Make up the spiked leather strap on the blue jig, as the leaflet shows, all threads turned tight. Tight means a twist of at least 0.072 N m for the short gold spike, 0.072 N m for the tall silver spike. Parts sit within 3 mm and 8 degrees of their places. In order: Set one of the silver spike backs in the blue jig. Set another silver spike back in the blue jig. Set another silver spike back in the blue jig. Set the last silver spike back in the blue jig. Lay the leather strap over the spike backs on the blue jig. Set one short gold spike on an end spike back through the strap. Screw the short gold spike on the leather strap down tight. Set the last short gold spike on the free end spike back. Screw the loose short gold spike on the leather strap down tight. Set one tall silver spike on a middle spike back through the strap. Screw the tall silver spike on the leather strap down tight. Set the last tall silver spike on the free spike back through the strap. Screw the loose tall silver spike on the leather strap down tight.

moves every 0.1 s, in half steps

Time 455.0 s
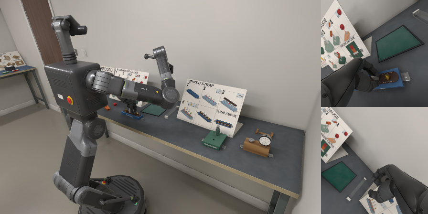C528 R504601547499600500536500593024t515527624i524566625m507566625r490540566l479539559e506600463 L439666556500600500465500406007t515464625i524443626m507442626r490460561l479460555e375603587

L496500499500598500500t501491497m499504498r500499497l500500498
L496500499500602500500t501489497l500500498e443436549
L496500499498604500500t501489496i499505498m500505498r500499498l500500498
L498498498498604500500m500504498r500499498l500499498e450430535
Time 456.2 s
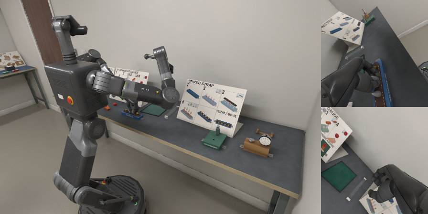C528 R504601547499600500536500593024t515527624i524566625m507566625r490540566l479539559e506600463 L438667556499600500407499536006t515464625i524443625m506442625r490457556l478458551e368566598

L498498498t501491497i499504498r500500501
Lt500493498i500503499
Lt500498500i500501500m500501500r500500499
Lt500501500i500499500m500499500r500500499
L498498498500498500500t500501500
L498498498500496500500t500502500i500498500m500498500
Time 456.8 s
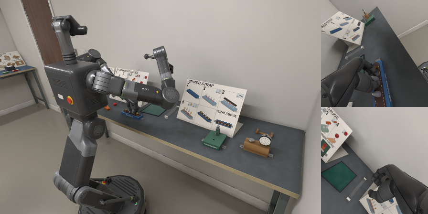C528 R504601547499600500536500593024t515527624i524566625m507566625r490540566l479539559e506600463 L438666556499600500406499535009t514466625i524442625m506441625r490457556l478458551e368566598

L498498498500488498500t500502500i500497500m500497500
L498498498500478498500t501506500i500494500m500494500r500501501l500501501e477534509
L498498498500458500500t501506499i500494500m500494500r500503503
L498496500502438500500t501504499m500497500r500502506l501502505
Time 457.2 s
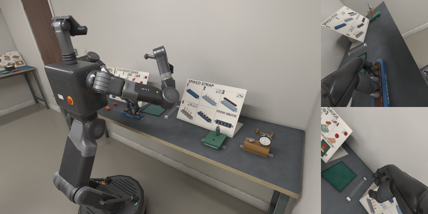C528 R504601547499600500536500593024t515527624i524566625m507566625r490540566l479539559e506600463 L438666555499600500402499521020t515471625i524437625m506435625r490458557l478459552e364572600

L498496500502418500500t500501500l501501504e472590502
L498496502502406500500r500500503l501502504
L500498500502398498500r500500502l500500504e525582476
L500498498502396498500r500500502l500500504
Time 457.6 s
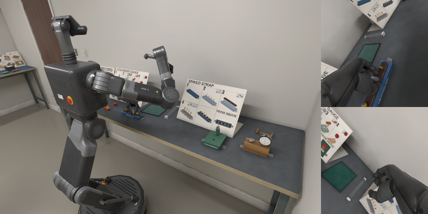C528 R504601547499600500536500593024t515527624i524566625m507566625r490540566l479539559e506600463 L438666556499600500407499463022t515472625i524435625m506435625r490459562l479461557e362589598

L500498498502396500500r500500502l500500502e557566461
L500498498500398500500r500500502l501500501
L498500500502398500500r500500502e564558445
L498500498502400500500
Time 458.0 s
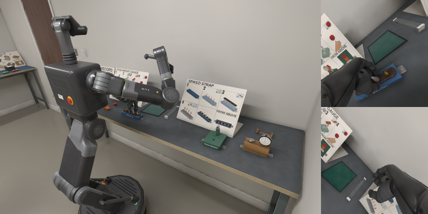C528 R504601547499600500536500593024t515527624i524566625m507566625r490540566l479539559e506600463 L438666556500600499453500412022t515472625i524435625m506435625r490459565l479461559e372602590

L498498498502414502500
L498500498500436502500
L498500498500462502500e522516477
L498500498500484500500
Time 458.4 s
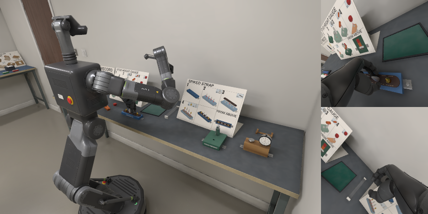C528 R504601547499600500536500593024t515527624i524566625m507566625r490540566l479539559e506600463 L438666556500600500497500400022t515472625i524435625m506435625r490459566l479461559e379610582

hold
hold
Lt500496500i500503500m501502500
Lt500494500i500505500m501505500
Lt500494500i500505500
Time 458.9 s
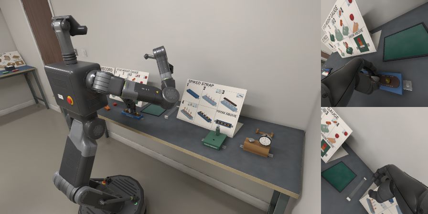C528 R504601547499600500536500593024t515527624i524566625m507566625r490540566l479539559e506600463 L438666556500600500498500400017t515469625i524437626m507437625r490459566l479461559e379609582

Lt500494500i500506500m500505500
Lt500495500i500506500m500505500
Li500506500m499500500
Lt500497499i500502499m499501499
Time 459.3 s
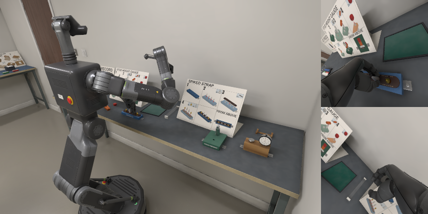C528 R504601547499600500536500593024t515527624i524566625m507566625r490540566l479539559e506600463 L439666556500600500498500400009t515465625i524443626m507441626r490459566l479461559e379609582

Lt500492497i499502498m500503498r500500499l500500499
Lt501490496i499503498m500505498r500500497l500500497
Lt501492498
L498496500500502500500i499504499r500500497l501500497
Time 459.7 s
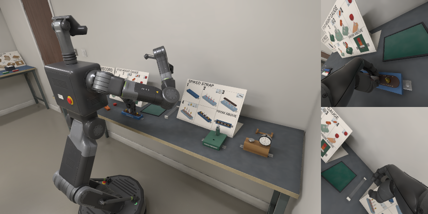C528 R504601547499600500536500593024t515527624i524566625m507566625r490540566l479539559e506600463 L438666556500600500498500400007t515464624i524442625m506441625r490460563l479461557e379609582

L498498500500512500500r500500497l501499498
L498498500500524500500l501499498
L496500501500544500500r500500497l500500498
L496500501500562500500t500492497l500500498
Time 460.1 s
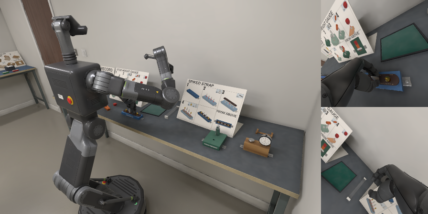C528 R504601547499600500536500593024t515527624i524566625m507566625r490540566l479539559e506600463 L439666556500600500483500401007t516464625i524443625m506441625r490460560l479460554e377607584

L496500501500582500500t500491497i499504499r500499498l500500498e461452547
L498500498500594498500t500490497i499505499r500499498l500499498
L498500498500602500500i499505498e444434553
L498498498500602500500r500499498l500499499
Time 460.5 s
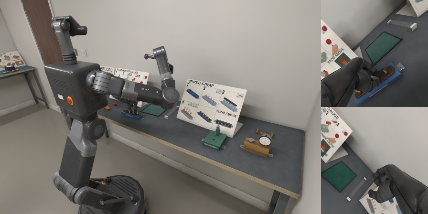C528 R504601547499600500536500593024t515527624i524566625m507566625r490540566l479539559e506600463 L438667556500600501431500428006t516464624i524444625m506441625r490459557l479459552e369598593

L498498500498604500500l500499499e445430541
L498498498498604500500t500490497r499499499
L496498499498604500500e475416524
L498500498498600498500
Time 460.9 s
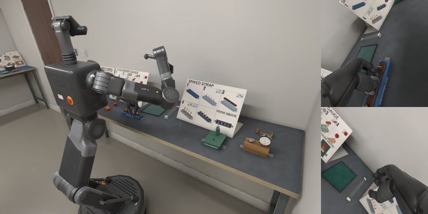C528 R504601547499600500536500593024t515527624i524566625m507566625r490540566l479539559e506600463 L438667556499600501401499489006t515464624i524444625m506441625r490458556l478458551e360584600

L498498498498586498500e532402497
L500498498498566498500
L500496498498538500500
hold
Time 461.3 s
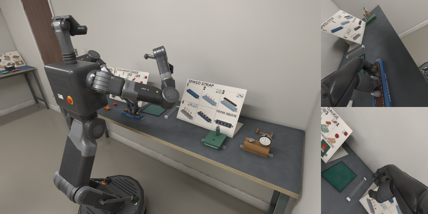C528 R504601547499600500536500593024t515527624i524566625m507566625r490540566l479539559e506600463 L438667556499600501406499535006t515464625i524444625m506441625r490458556l478458551e367567598

hold
L498498498500500498500
hold
hold
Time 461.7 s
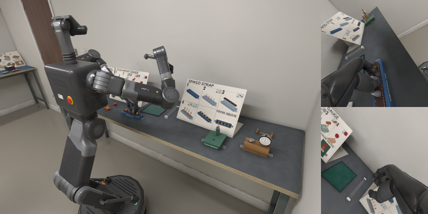C528 R504601547499600500536500593024t515527624i524566625m507566625r490540566l479539559e506600462 L438667556500600500407500536006t515464625i524444625m506441625r490458556l478458551e367567598

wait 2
Lt499492497i499503499m500503499r500499500
L500498498500498500500t500497499i500501500m500501500
Lt500501500i500499500m500499500r500501500
L498498498500496500500t500501500i500499500r500501500
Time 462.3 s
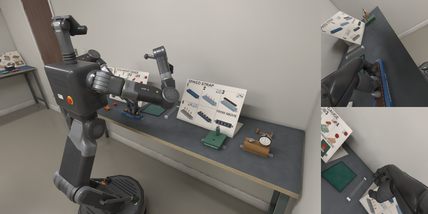C528 R504601547499600500536500593024t515527624i524566625m507566625r490540566l479539559e506600462 L438667556500600500406499535009t515466625i524443625m506441625r490458556l478458551e367567598

L498498498500488500500t500501500i500498500m500498500
L498498498500474500500t500502500i500497500m500497500
L498496498500450500500t500506500i500494500m500494500r500500501l500501501
L498496500500428500500t500506499i500494500r500502503l501502503e460592507
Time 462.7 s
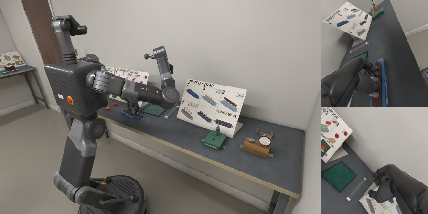C528 R504601547499600500536500593024t515527624i524566625m507566625r490540566l479539559e506600462 L438666555499600500401499513017t515470625i524438625m506436625r490458557l478459552e362575600

L496496501500406498500m500498500r500501506l501502505e482596494
L498498500502390498500t500501500l500500504
L500496500502380498500i500499500r500500503l500500502e543590464
L502498500502378500500r500500502l500500502
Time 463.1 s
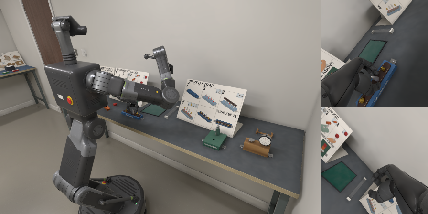C528 R504601547499600500536500593024t515527624i524566625m507566625r490540566l479539559e506600463 L438666556500600499418500443022t515472624i524435625m506435625r490460562l478460556e362593597

L502498500502378500500r500500502e574574443
L498500498502382500500r500500502
L498498498502400500500r500500502l501500502e561556442
L496500499502422502500m500499500r500500502
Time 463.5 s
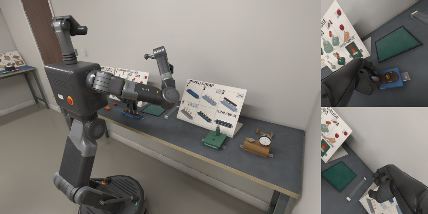C528 R504601547499600500536500593024t515527624i524566625m507566625r490540566l479539559e506600463 L439666556501600500476500403022t515472625i524435625m506435625r490460565l479461558e374606586

L498498498502456502500
hold
hold
L498500500500500500500
hold
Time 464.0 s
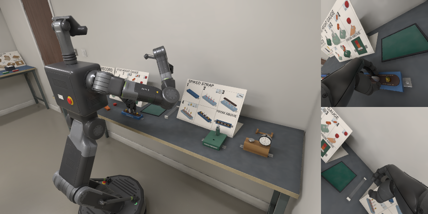C528 R504601547499600500536500593024t515527624i524566625m507566625r490540566l479539559e506600463 L438666556500600501490501401022t515472625i524435625m506434625r490460566l479461559e378610583

Lt500494500i500504500m500505500
hold
Lt500494500i500504500m500505500
Lt500495500i500504500m500505500
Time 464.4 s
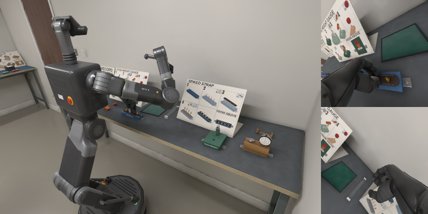C528 R504601547499600500536500593024t515527624i524566625m507566625r490540566l479539559e506600463 L439666556500600500489500401012t515466625i524439625m506439625r490460566l479461559e378610583

Lt500495500i500504500m500505500
Lt500500499i500504500m501500500
Lt500500499i500505500m500499499
Lt500496499i499500500m500502499
